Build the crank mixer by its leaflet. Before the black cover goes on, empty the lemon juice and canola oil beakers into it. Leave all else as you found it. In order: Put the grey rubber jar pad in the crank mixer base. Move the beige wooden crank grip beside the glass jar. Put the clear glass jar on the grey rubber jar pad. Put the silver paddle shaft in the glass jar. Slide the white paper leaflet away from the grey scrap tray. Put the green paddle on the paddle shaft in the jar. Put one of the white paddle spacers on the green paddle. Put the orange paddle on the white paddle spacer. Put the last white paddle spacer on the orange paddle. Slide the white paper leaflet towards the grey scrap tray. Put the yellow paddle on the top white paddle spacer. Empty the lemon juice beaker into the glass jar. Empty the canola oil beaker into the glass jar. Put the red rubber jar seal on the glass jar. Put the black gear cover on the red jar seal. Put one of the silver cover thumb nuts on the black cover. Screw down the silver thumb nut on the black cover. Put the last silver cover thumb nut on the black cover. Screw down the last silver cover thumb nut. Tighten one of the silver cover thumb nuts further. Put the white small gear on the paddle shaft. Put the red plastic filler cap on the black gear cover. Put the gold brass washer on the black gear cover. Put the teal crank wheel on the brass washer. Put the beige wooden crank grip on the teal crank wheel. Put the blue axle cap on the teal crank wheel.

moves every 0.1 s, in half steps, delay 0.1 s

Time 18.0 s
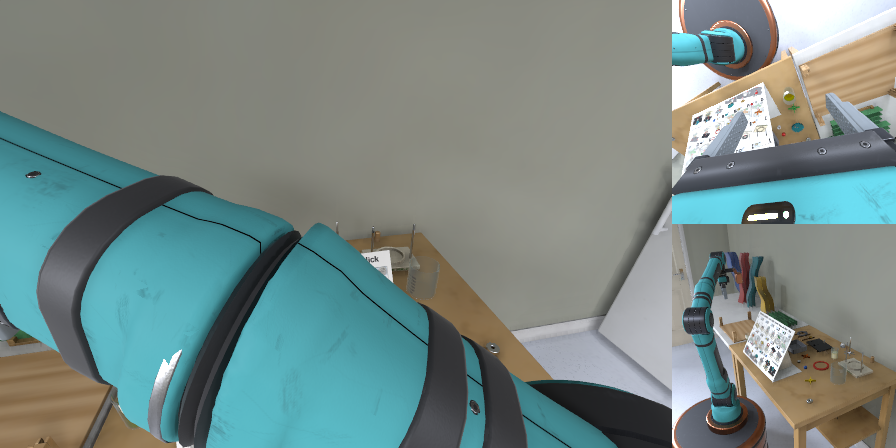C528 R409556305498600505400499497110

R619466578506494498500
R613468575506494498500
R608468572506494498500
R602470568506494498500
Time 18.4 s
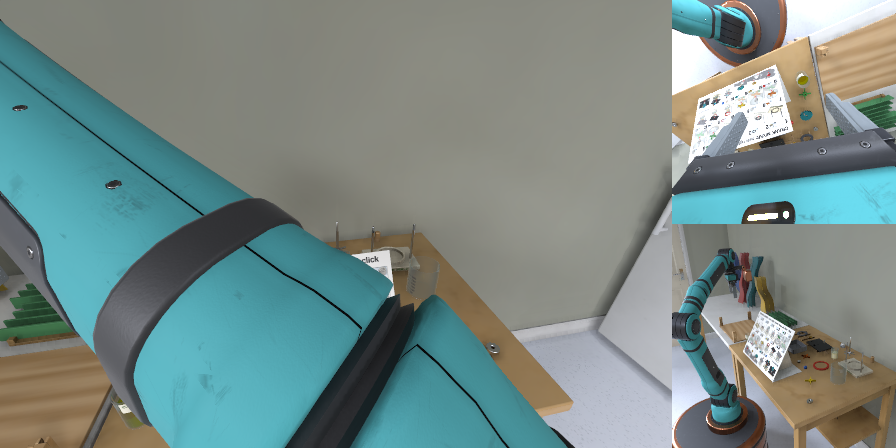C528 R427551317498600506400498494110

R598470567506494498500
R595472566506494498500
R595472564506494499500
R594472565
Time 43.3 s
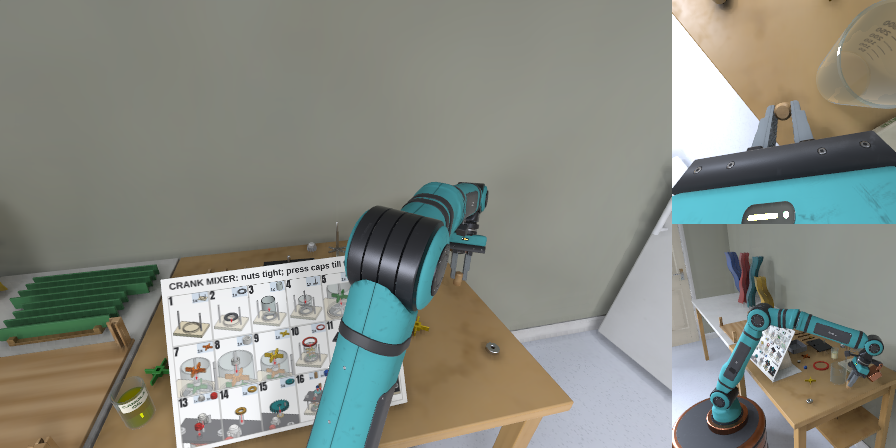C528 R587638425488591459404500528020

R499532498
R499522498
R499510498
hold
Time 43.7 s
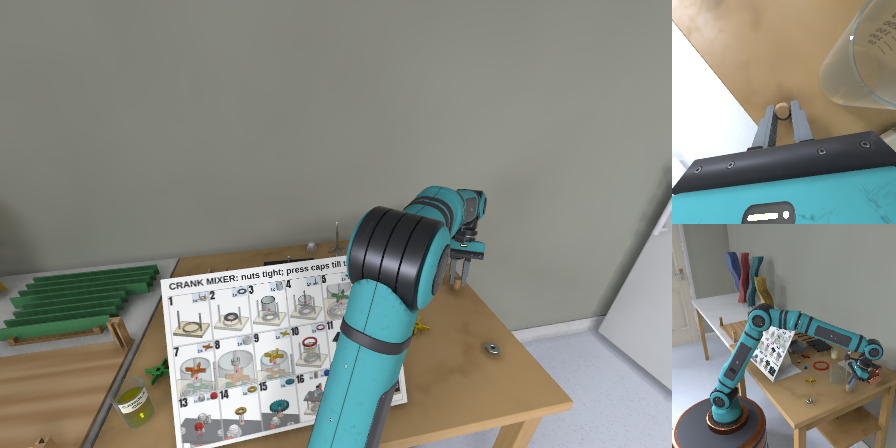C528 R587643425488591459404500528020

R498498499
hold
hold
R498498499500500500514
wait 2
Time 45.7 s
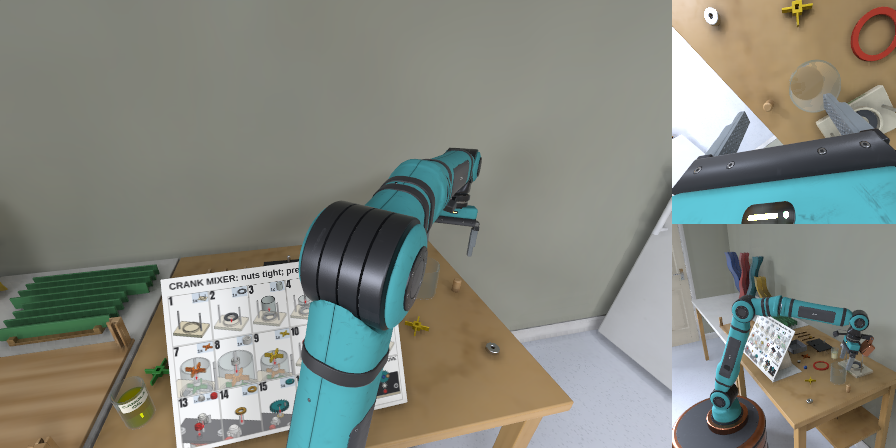C528 R571614425496599485404500527104

R435526498533502491500
R460526499
R479518498512500497500
hold
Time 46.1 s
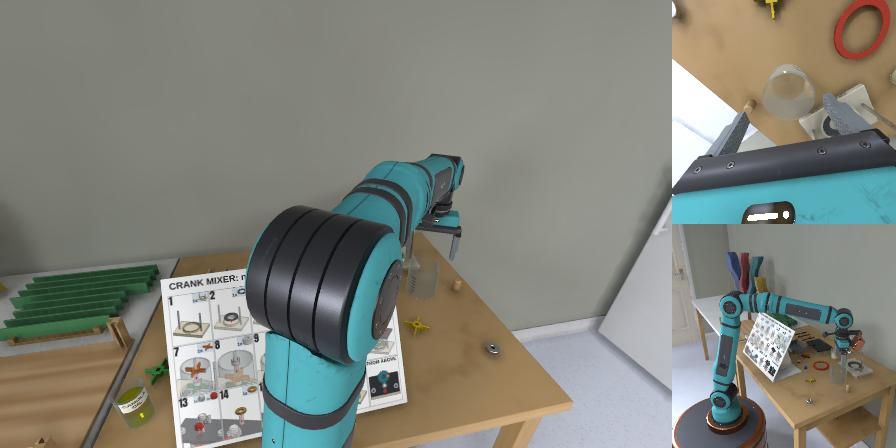C528 R563618425500600498404500528104

hold
hold
hold
R494516502
R492534502
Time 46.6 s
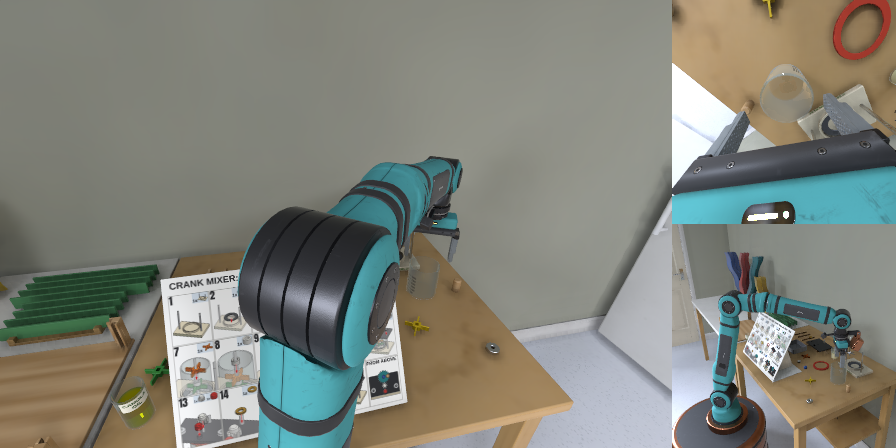C528 R562618425500600500404500528104

R492552502
R494558500
R496556499
R496552499
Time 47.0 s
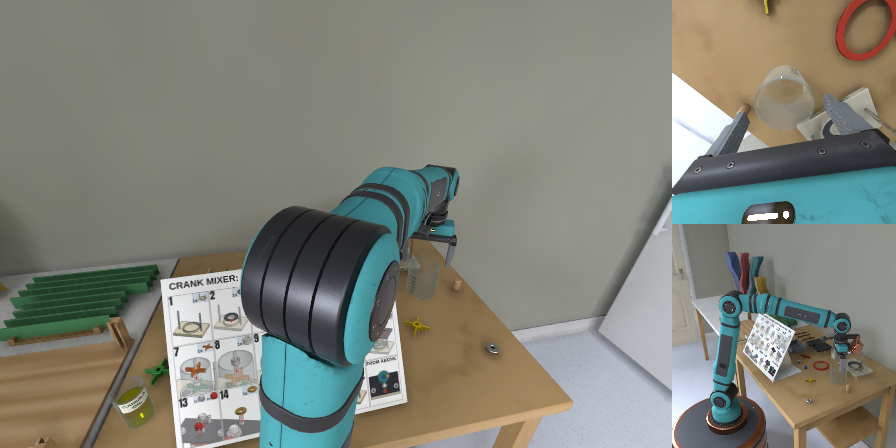C528 R562625425500600500404500528104

R498536499500500500500
R498520499
hold
hold
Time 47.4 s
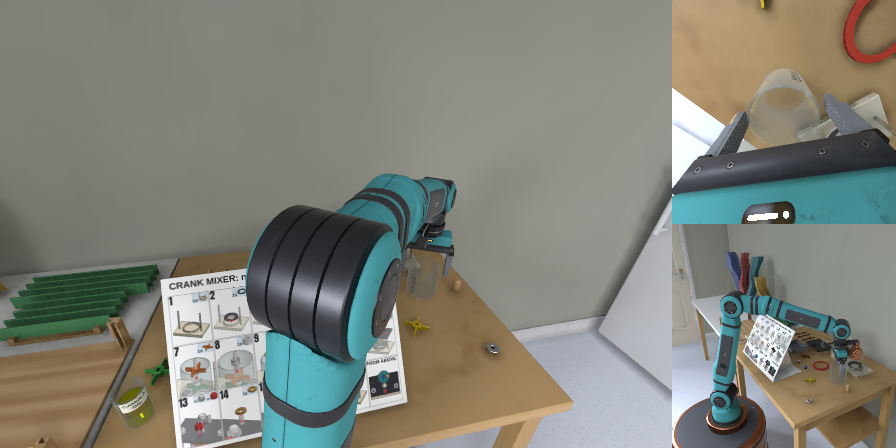C528 R561632425500600500404500528104

R498498499500500500472
hold
hold
hold
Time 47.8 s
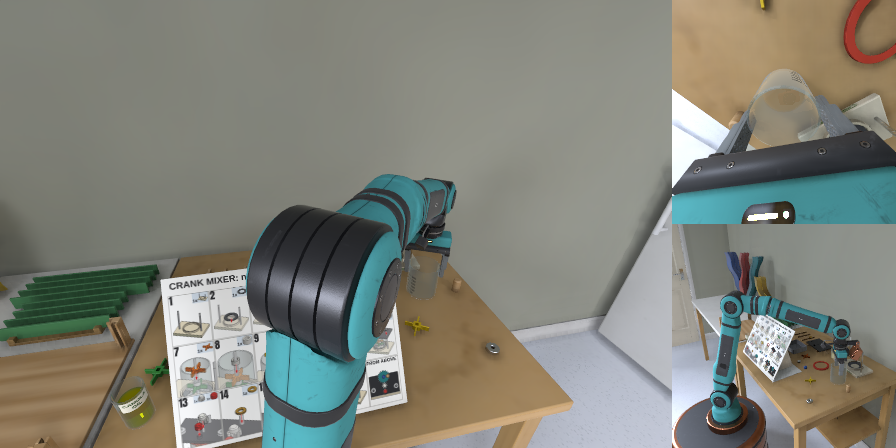C528 R561632426500600500404500528083

R498494499
R498480499
R498462499500500500490
R499438498
R499424498
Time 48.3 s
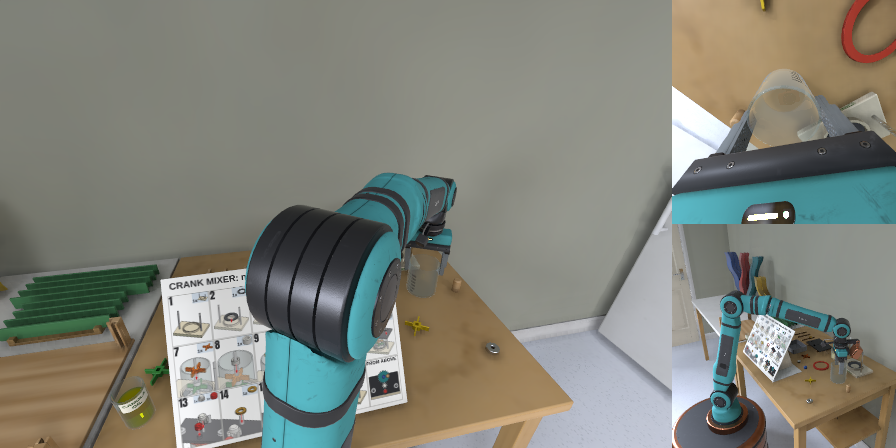C528 R561629426500600500404500528084

R499424498
R498434499
R498454499
hold
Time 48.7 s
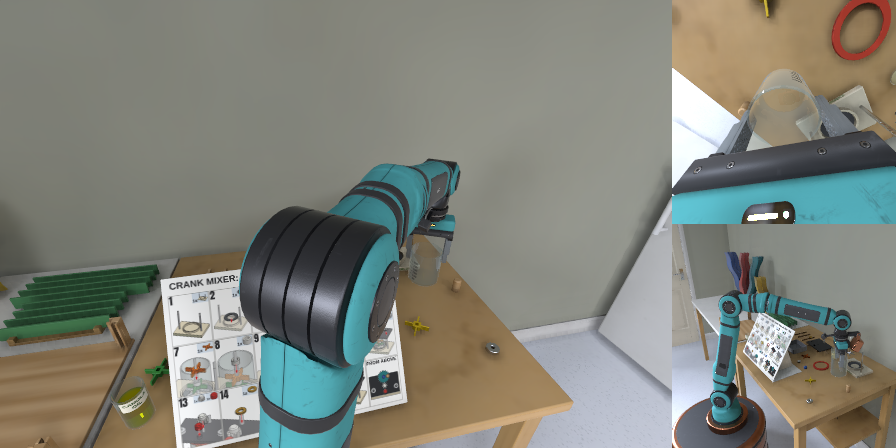C528 R561619426500600500404500528083

hold
hold
hold
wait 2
R494476508500502500500
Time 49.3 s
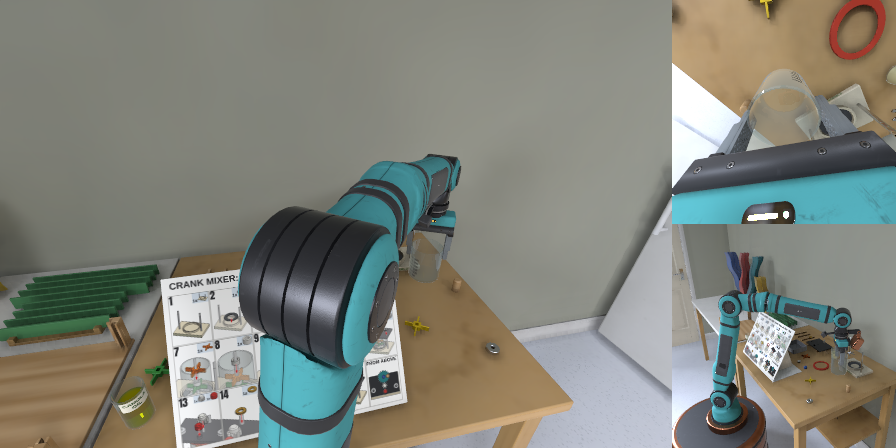C528 R561617426500600500404500528083

R488456522500504500500
R476428547500508500500
R466412567500512500500
R456404587500514500500
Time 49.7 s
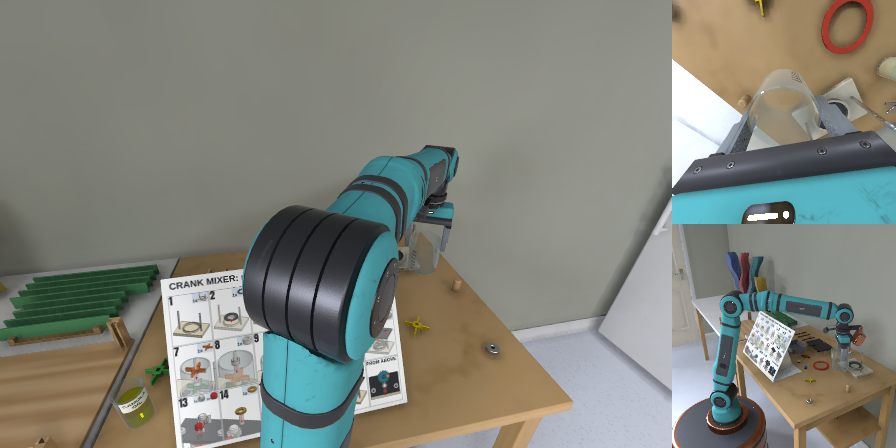C528 R560611430500600500405500530083

R450404598500516500500
R447414610502518499500
R446428612502518499500
R447458605500518500500
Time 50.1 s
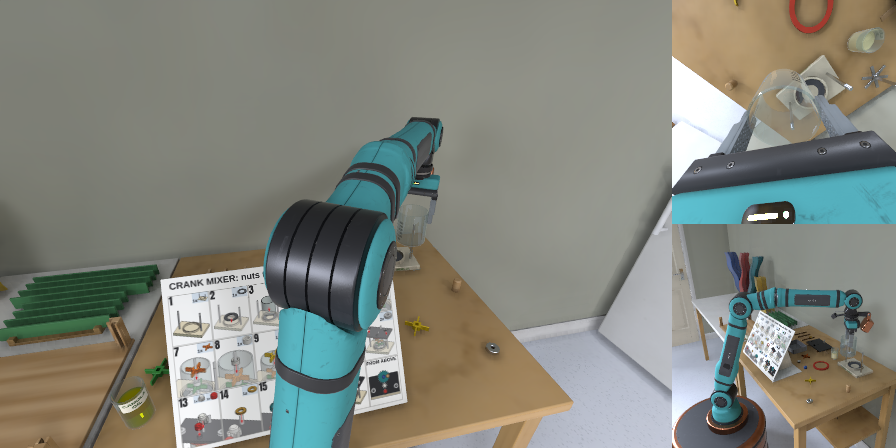C528 R552596447500600500408500540083

R453488592500514500500
R462530575500512500500
R471566554500508500500
R481600534
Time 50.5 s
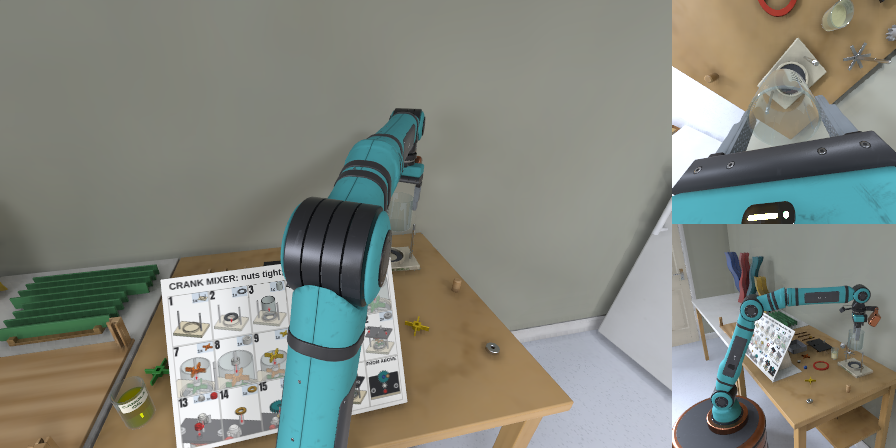C528 R546596459500600500411500546083

R489620517
R494616505502502499500
R496600500
R496564497
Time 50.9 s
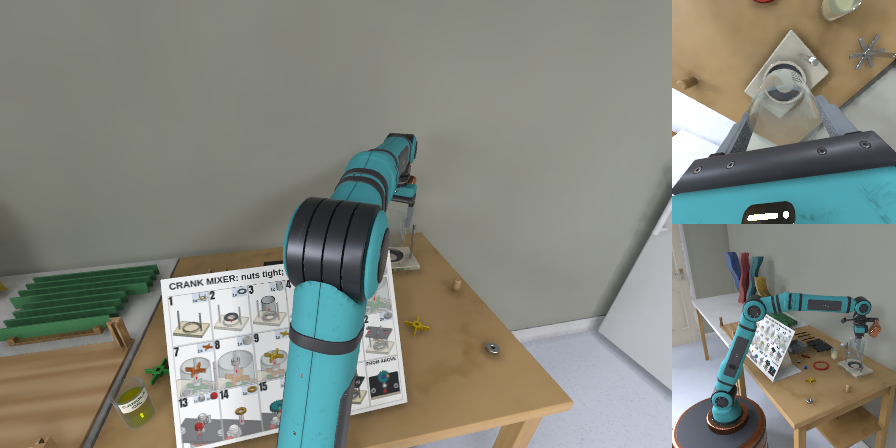C528 R544616463500600500412500547083

R496534497
hold
hold
R499496498
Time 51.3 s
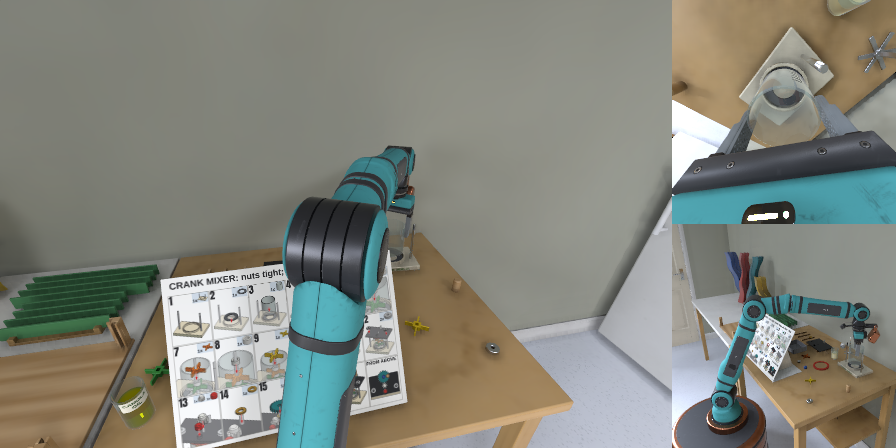C528 R544621463500600500412500547083

hold
R499498498
R497510499
R497524499
R497530499
R499530498
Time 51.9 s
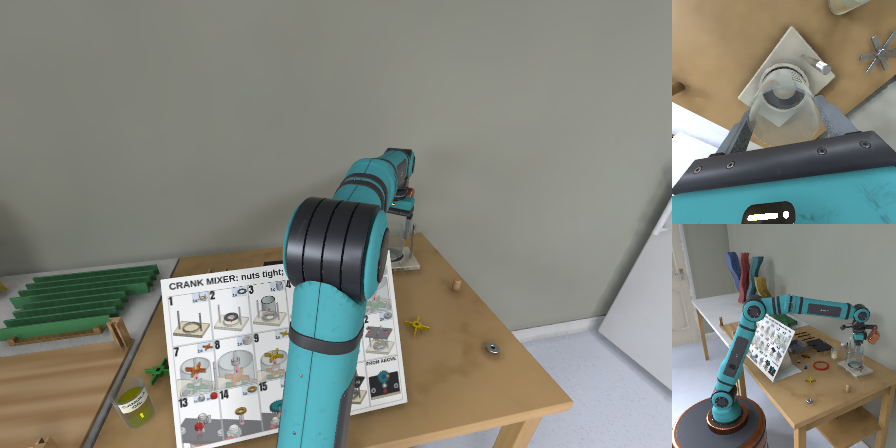C528 R544623463500600500412500547083

hold
R499508498
hold
hold
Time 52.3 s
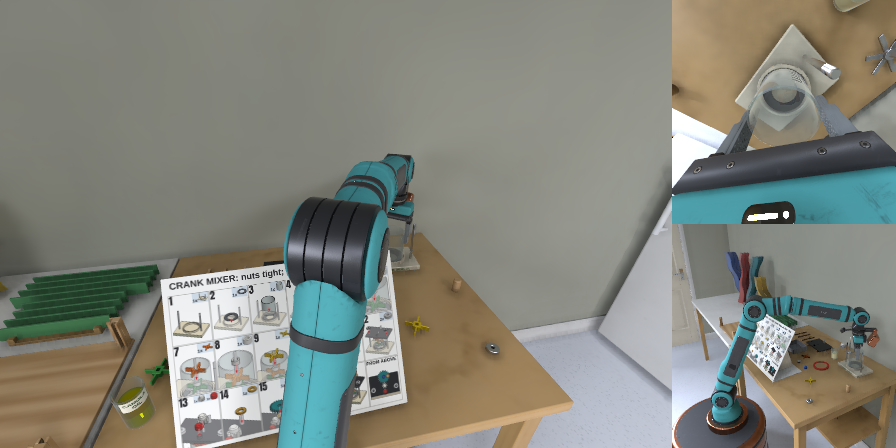C528 R544626463500600500412500547083

hold
R497498499500500500514
R497498499500500500512
hold
hold
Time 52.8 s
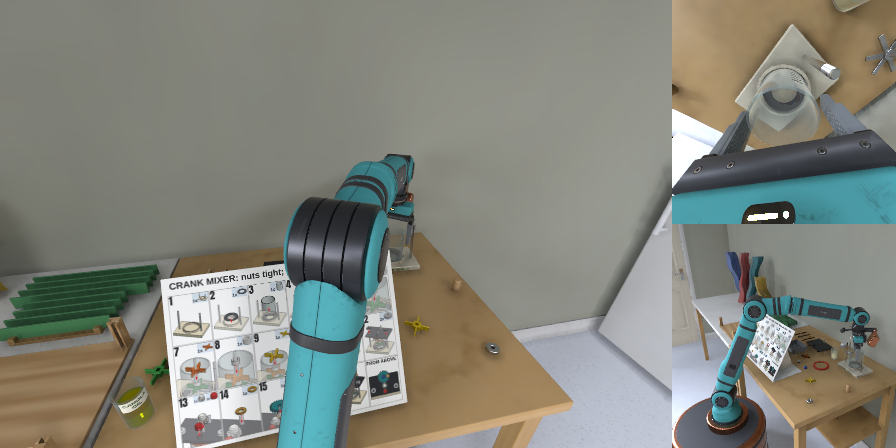C528 R544626463500600500412500547095

hold
hold
R499468498
R498442496
R492418498500502500500
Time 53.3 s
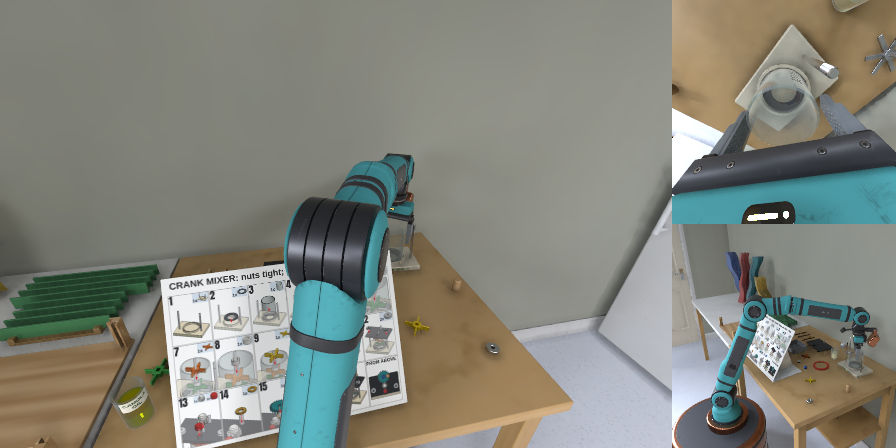C528 R544624463500600500412500547095

R479412500500504500500
R450414504500512500500
R418420508500520500460
R385430512500526500460
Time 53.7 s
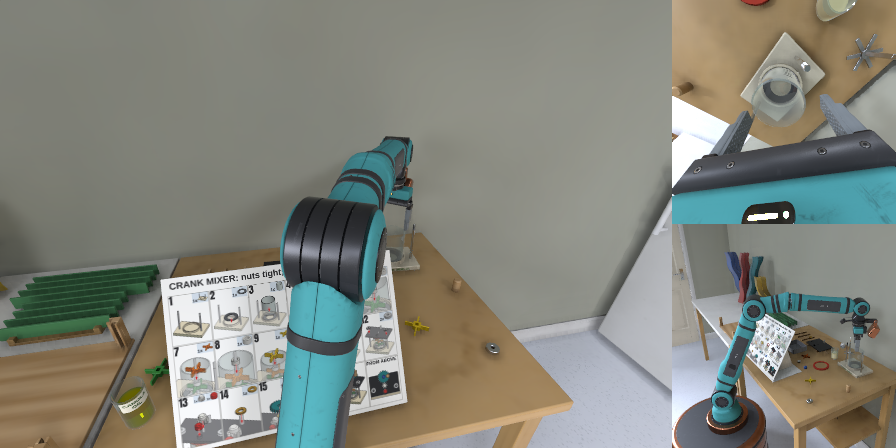C528 R541612463500600500413500550095

R362442515500532500460
R352456518500534500460
R345466517500538500500
R344474518500538500500
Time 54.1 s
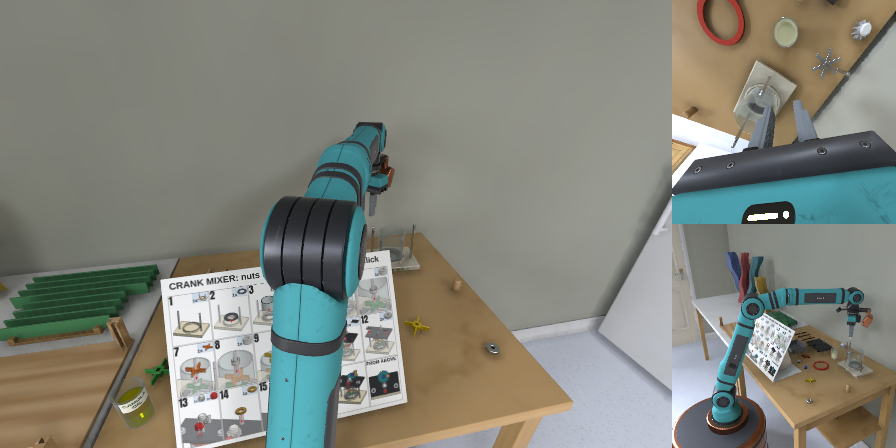C528 R521604466500600500423500564026

R341480519501538502500
R343484519501538501500
R348488517500536503500
R368492514499530502500
